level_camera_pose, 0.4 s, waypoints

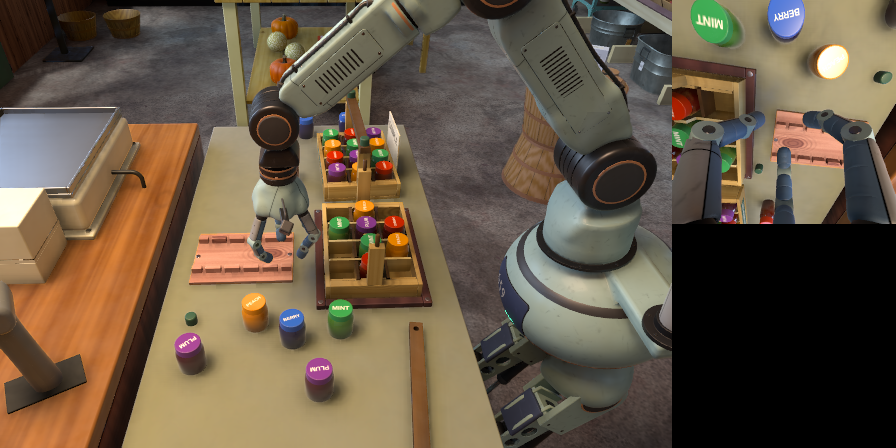R -86 606 690, 0 100 0, -95 0 33, 50, tips 0 -33 146, 28 16 146, -28 17 146. Base. Camera 715, 1 63 78, 100 -1 0
R478652422500600500405500533050t500500500i500500500m500500500 B500500500

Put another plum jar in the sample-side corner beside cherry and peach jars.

R452653390500600499400500504050i499500500
